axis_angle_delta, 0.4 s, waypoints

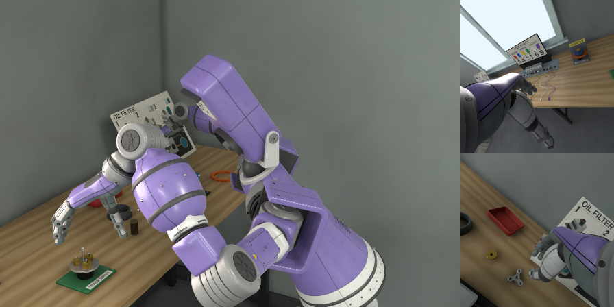R 389 -720 132, 0 1 -100, 92 -39 0, 26, tips 15 26 124, 24 68 126, 6 67 125, -10 40 66. L 463 308 380, 0 0 -100, -100 0 0, 96, tips 15 12 123, 21 -106 124, 4 -106 125, -13 -107 122. Base. Camera 267 1314 933, -7 -93 -36, -100 7 1

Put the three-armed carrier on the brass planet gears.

right position: -0.7 -1.9 -6.7; rotation: -0.14 -0.02 0.99 4.5; gripper: 2.6; thumb: 0.0 0.0 0.0; index: 0.0 0.0 0.0; middle: 0.0 0.0 0.0; ring: 0.0 0.0 0.0
left position: 0.0 0.0 0.0
base: 0.0 0.0 0.0
